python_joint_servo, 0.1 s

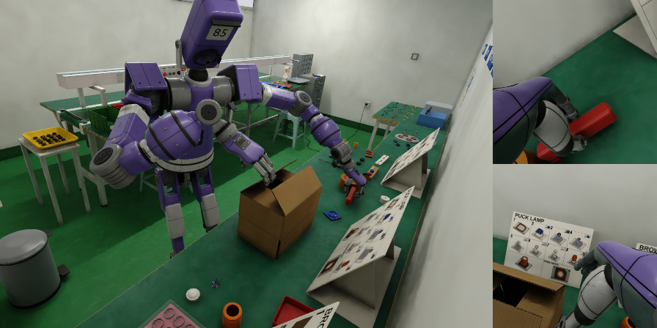R joints 79 33 -49 123 57 -82 64, 451 12 1129, -8 42 -90, 96 29 5, 90, tips 15 -6 124, 21 99 126, 4 99 125, -13 99 122. L joints 42 79 -57 69 71 -21 29, 414 614 834, 0 0 -100, -90 -44 0, 16, tips 15 -26 124, 20 -57 125, 4 -57 125, -13 -57 122. Torso joints 488. Base. Camera 1018 -436 1522, -72 51 -46, 54 84 8
right.servo_j([1.385, 0.584, -0.847, 2.142, 1.000, -1.432, 1.111])
right.gripper.move(0.090)
right.move_thumb(0.015, -0.006, 0.124)
right.move_index(0.021, 0.099, 0.126)
right.move_middle(0.004, 0.099, 0.125)
right.move_ring(-0.013, 0.099, 0.122)
left.servo_j([0.728, 1.386, -0.989, 1.212, 1.242, -0.362, 0.514])
left.gripper.move(0.016)
left.move_thumb(0.015, -0.026, 0.124)
left.move_index(0.020, -0.057, 0.125)
left.move_middle(0.004, -0.057, 0.125)
left.move_ring(-0.013, -0.057, 0.122)
torso.move(0.488)
base.move(0.000, 0.000, 0.000)

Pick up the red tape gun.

right.servo_j([1.384, 0.584, -0.846, 2.142, 1.000, -1.432, 1.111])
right.move_thumb(0.015, -0.006, 0.125)
right.move_middle(0.004, 0.100, 0.125)
right.move_ring(-0.012, 0.100, 0.121)
left.servo_j([0.732, 1.404, -0.983, 1.238, 1.197, -0.387, 0.553])
left.gripper.move(0.001)
left.move_thumb(0.019, -0.059, 0.111)
left.move_index(0.020, -0.041, 0.118)
left.move_middle(0.005, -0.048, 0.121)
left.move_ring(-0.012, -0.051, 0.120)
